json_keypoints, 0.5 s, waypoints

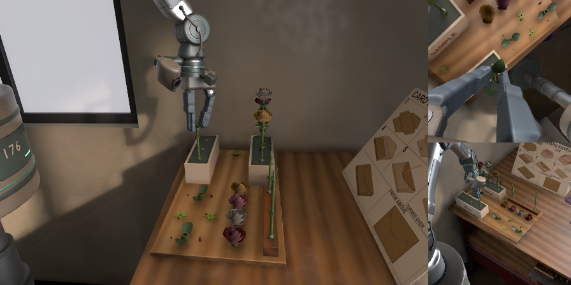R 589 109 997, -4 -16 -99, -91 -40 10, 16. Base. Camera 630 -675 1302, 2 91 -41, 100 -3 -4
{"arm": {"points": [594.6, 128.7, 1114.9, 605.9, 116.8, 994.7, 573.0, 102.2, 998.5]}, "base": [0.0, 0.0, 0.000]}

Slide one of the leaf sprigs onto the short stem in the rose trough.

{"arm": {"points": [601.6, 117.3, 1107.2, 606.1, 115.6, 986.0, 574.5, 101.2, 990.1]}, "base": [0.1, 0.0, 0.000]}
